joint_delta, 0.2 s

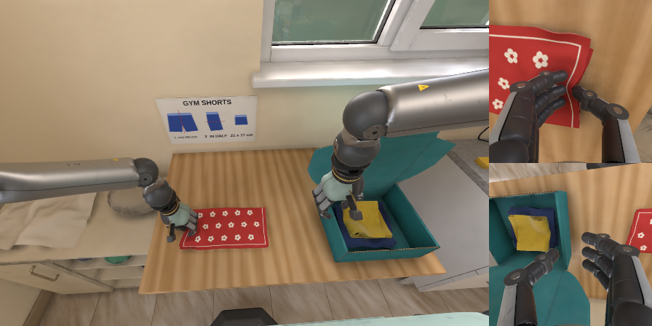R joints 123 45 -126 133 -76 7 81, 397 -272 225, 0 -17 -99, 0 99 -17, 33, tips 0 -26 145, 23 25 147, 0 25 147, -23 25 147. L joints 81 43 -113 105 -57 -10 59, 454 186 16, -1 -12 -99, 1 99 -13, 7, tips 0 11 142, 23 -13 145, 0 -14 145, -23 -14 146. Torso joints 835. Base. Camera 133 -5 720, 66 -4 -75, -6 -100 0

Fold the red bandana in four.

R500500500500500500500501t500501500i500500500m500500500r500500500 L497504501499507504494494t500496499i500502500m500502500r500504499 B500500500
